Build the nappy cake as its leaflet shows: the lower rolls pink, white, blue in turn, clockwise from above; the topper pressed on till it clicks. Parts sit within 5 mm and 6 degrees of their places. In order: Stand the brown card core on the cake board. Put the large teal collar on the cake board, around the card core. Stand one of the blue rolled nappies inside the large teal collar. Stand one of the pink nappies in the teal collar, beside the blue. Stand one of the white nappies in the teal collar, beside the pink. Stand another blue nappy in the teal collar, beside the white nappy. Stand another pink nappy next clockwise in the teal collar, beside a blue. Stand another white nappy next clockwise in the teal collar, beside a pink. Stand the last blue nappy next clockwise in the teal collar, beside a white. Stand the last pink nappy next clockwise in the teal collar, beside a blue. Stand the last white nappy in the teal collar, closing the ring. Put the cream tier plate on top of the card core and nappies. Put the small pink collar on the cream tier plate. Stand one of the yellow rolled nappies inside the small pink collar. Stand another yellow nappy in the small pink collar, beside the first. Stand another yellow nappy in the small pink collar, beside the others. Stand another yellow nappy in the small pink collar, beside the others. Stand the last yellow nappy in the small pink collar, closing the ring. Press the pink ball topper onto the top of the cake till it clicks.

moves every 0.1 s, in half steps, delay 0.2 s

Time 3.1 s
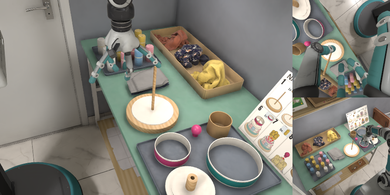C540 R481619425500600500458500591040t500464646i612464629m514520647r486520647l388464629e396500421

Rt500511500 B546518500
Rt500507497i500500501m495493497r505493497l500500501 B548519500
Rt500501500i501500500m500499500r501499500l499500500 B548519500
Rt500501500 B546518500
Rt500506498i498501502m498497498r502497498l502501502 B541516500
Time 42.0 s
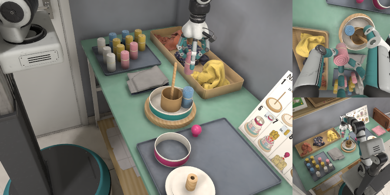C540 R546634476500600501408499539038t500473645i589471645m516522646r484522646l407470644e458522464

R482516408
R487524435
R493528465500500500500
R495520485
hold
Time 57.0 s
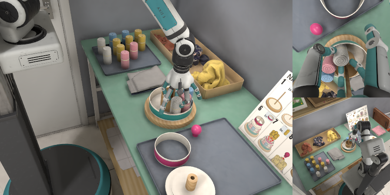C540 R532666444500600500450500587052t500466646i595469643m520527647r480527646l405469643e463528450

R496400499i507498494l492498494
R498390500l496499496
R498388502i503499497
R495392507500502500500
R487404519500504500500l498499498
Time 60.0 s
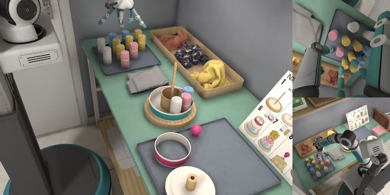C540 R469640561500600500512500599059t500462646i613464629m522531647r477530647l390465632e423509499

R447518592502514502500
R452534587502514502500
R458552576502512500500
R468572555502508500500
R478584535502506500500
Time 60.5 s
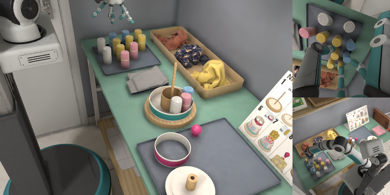C540 R456645587500600499526501596059t500462646i613464629m522531647r477530647l390465632e420520515

R491574514
R496552503
R500524498
hold
hold
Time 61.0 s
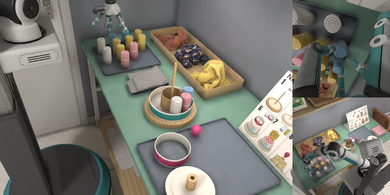C540 R451664596500600499531501595059t500462646i613464629m522531647r477530647l390465632e421534526

hold
hold
R501498496
hold
R499496496
R499496496
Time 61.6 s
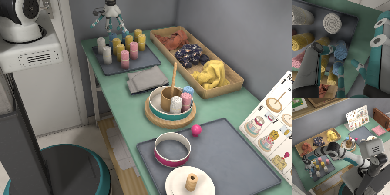C540 R451665596500600500531500595059t500462646i613464629m522531647r477530647l390465632e421534526

hold
hold
R500518498t500503500m498497500r502497500l497499497
R499538496t500507500m496494500r504495500
R499538496t500510500m494492500r506492500
R499522496t500501500m499499500r501499500
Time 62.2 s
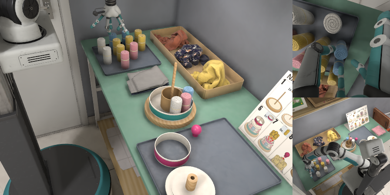C540 R451667596500600500531500595059t500463646i613464629m522530647r478530647l390465632e421535526

R499510496t500505498i498500502m497496498r503496498l499499499
Rt500501500i500499500m499498500r501498500l497499497
Rt500499500m498496500r503497500
R498492498t500499500i501500499m501500500r500501500
R498474498t500503499i499501501m499498499r501499499l499500499
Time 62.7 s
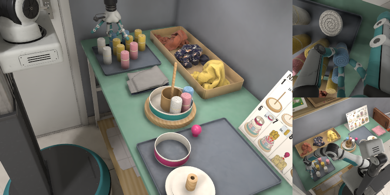C540 R451673595500600500531500595044t500471646i612463630m518524646r482524646l390464632e422539528

R500452498t500507498i495502504m497497498r502497498l503501502
R500424498t500506498i493502506l505502504
R499406494t500505498i493502506m497496498r503496498l506502505
R502396489i496501503m497495498l504501503
R509402476i497501502
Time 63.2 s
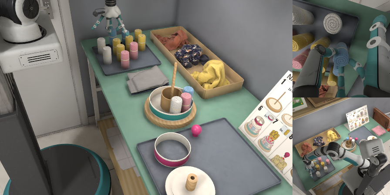C540 R451664596500600500531500595042t500471646i606466636m517524646r483524646l395466636e421533525

R522424449r503496499l501500501
R533450422500498500500i497501502m498497499l502500501
R541468408i496501502r503497499
R544478404498498500500
R544484402498496500500t500505499i496501502l498500499
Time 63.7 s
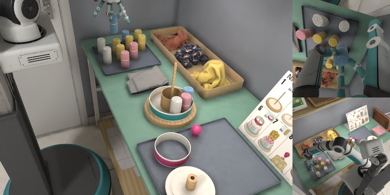C540 R455642585501600501530499595040t500472646i600467639m517522646r483523646l399467639e419517512

R542484402i495502503m497497499
R542482402500498500500i495502503
R544482402500498500500m497496498r503496498
R544482402498498500500
R544484404498496500500t500505498
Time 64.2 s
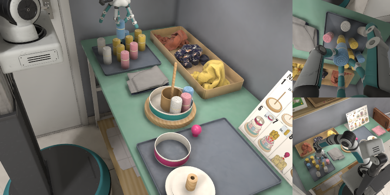C540 R467637559500600501528499596039t500473646i594469643m516522646r484523646l401468641e422507497

R544484404
R544482404500498498500
R542482402500498498500
R542484402
R544484402498498500500
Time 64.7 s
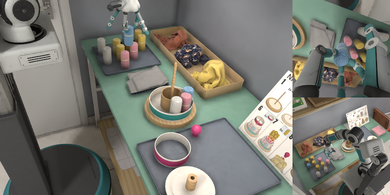C540 R480633533500600501525499597038t500473646i592470644m516522646r484522645l401468640e423501483

R544482404498496500500
R544482404
R542484402498498498500
R542484402498498498500
R544482402500498500500
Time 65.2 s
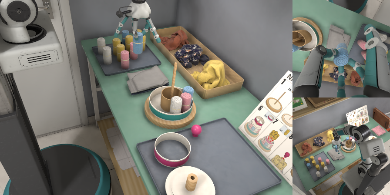C540 R492629507499600501523499597038t500474646i592470644m516522645r484522645l401468640e424499472

R544482404500498500500
R544484404498496498500
R542484404
R542484402
R544484402500498500500
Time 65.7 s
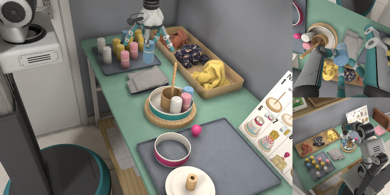C540 R504625481500600501520499598037t500474646i592470644m516522645r484522645l401468640e426499464

R544490404
R541508408498498500500
R538530415498498498500
R528558435
R516576458500498498500i499500500m497497499r504497499
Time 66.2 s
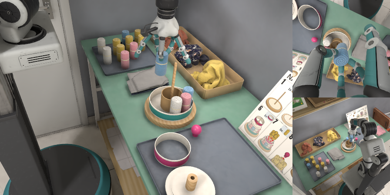C540 R516623455499600501518499598037t500474646i592470644m516522645r484522645l401468640e433501456

R506568480
R499548494
R496524501i498501501
hold
hold
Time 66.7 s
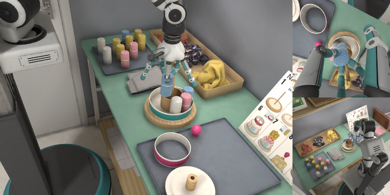C540 R520639445500600501517499599037t500474646i591470645m516522646r485522646l401468640e444509451

hold
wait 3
R496498501
hold
R498498500
hold
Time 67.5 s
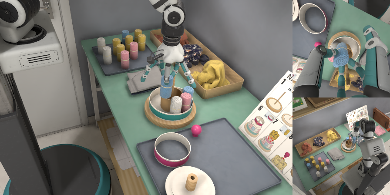C540 R520640445500600500517500599037t500474646i589471645m516522646r485522646l401468640e445509452

hold
R498522500498500498500
R498546500
R498564500500500498500
R500568500
R498570498
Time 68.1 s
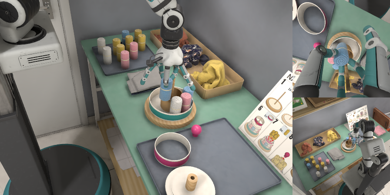C540 R520645445501600499517501598037t500474646i589471645m516522646r485522646l401468640e447511452

R498564498
R498554498
R498542498
R498522500
hold
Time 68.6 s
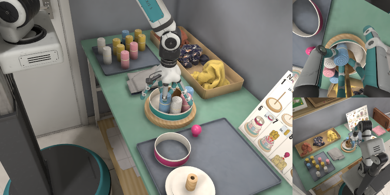C540 R520664445501600499517500599037t500474646i589471645m516522646r485522646l401468640e457520451

hold
hold
R500500498t500503499m498498499r502497499
Rt500501500m499499500r501499500
Rt500499500m500501500r500501500
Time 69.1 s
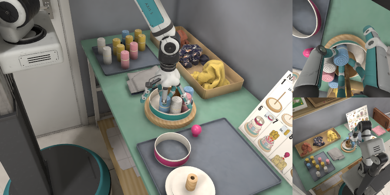C540 R520667445502600499517500599037t500474646i589471645m516522646r485522646l401468640e458522451

Rr500501500
R498500500t500499500m501501500r499501500
Rt500499500m501501500r499501500
Rt500497500m502503500r498503500
R498494498t500492500i508497496m504506500r496505500l496499497
R498476498t500491500i513496492m505507500r495506500l494498496
R493456493i518494488r495505500l489496491
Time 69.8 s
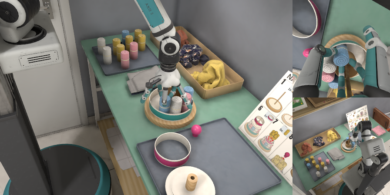C540 R520667445502600499517500599044t500471646i589471645m518524646r483525646l401468640e459522451

R469454469i515495489l491497493
R446464452i511497492l492497493
R431480481i507498494
R428494529500498500500l497499497
R441500571498496502500
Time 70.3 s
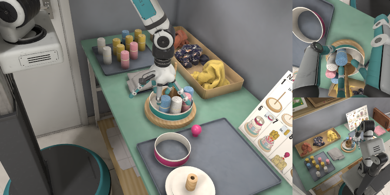C540 R513658439502600499517500598059t500462646i610465632m522530646r478530646l390464632e451515448

R455500592498496502500i502499499
R465500601500496500500l498499498
R465500601502496500500l497499497
R465500601
R465500601502496502500
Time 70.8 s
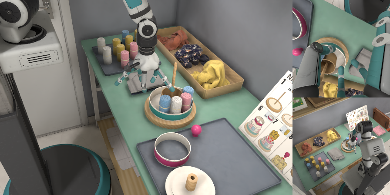C540 R499658460502600499514501599060t500462646i613463629m522530646r478531646l389464631e445509457

R465500601
R465500601502496502500
R467500600
R467500600502496502500
R467500600
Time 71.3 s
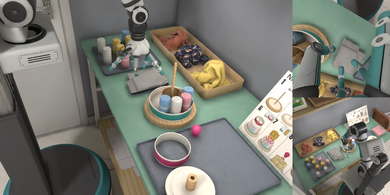C540 R490658488501600499511501599060t500462646i613463629m522530646r478531646l389464631e441508471

R467500600502496500500
R466500598
R466500598502496502500
R467500600
R466504598500496502500
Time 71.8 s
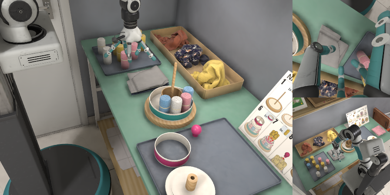C540 R481659516501600499508501600060t500462646i613463629m522530646r478531646l389464631e436509485

R468510594
R470518585502496502500
R480524561
R488528533
R496518511502500500500
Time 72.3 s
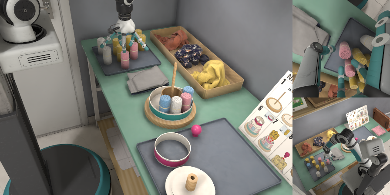C540 R473662542500600499505501600060t500462646i613463629m522531646r478531646l389464631e433515499

hold
hold
R497498496
R498502498m499500500r501499500
R499518496t500504500m497497500r503496500
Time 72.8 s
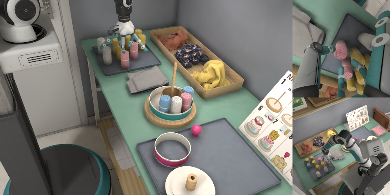C540 R472665545500600500504500600060t500462646i613463629m522531646r478531646l389464631e434518503

R499534496t500507500m495494500r505494500
R499536496t500510500m494491500r506492500
R499524496t500501500m500499500r501499500l499500499
R499510496t500504499i496501503m498496499r503496499l501500501
Rt500505498i494502505m498497498r503496498l505502504
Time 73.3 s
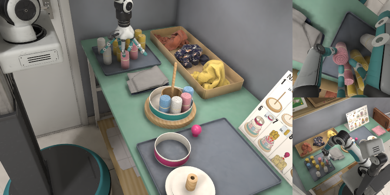C540 R472672545500600500504500600044t500470646i613463629m518525646r482525646l389464631e436522505

Ri494502505m497495498r503495498l507502506
Ri494502505l507502505
Ri494502505l506502505
R500494498i494502505l506502504
R501478494i494502504m498498499l506502504
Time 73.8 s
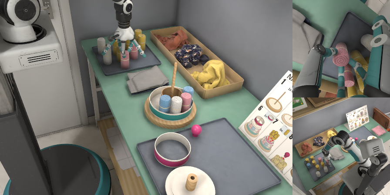C540 R472673544500600500504500600041t500471645i606465635m517523645r483523646l396466637e437523506

R505460485500504500500i494502504r503496499l504501502
R516450458500512500500i494502504l504502503
R528450433500518500500t500504499i493502504l504502503
R534456416500520500500m498497499l505502503
R539462411500522500500l501500500
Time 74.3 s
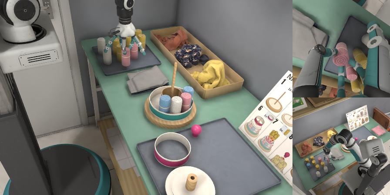C540 R475665539500600500510500599040t500472645i597468641m517523645r484523646l403468641e435517501

R541464408500524500500t500505498i496502502m497497499r502496498
R539466409500526500500l501500500
R539468409498524500500i497501501l503501501
R539468409498524500500
R539468407500524498500l504501502
